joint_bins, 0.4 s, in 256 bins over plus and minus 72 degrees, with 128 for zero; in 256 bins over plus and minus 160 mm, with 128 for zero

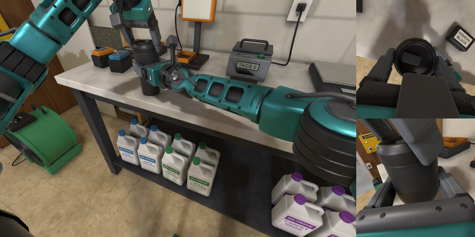R joints 86 -24 -102 42 -45 -7 -39, 557 353 905, 48 87 -7, 87 -48 -1, 78. L joints 84 51 -48 86 66 -106 31, 555 354 968, 42 5 -90, 11 -99 0, 80. Torso joints 23. Camera 117 36 1108, 70 33 -64, 42 -91 0

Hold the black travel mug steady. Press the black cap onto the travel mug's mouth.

129 128 127 129 130 127 128 254 127 128 128 129 128 129 128 255 128
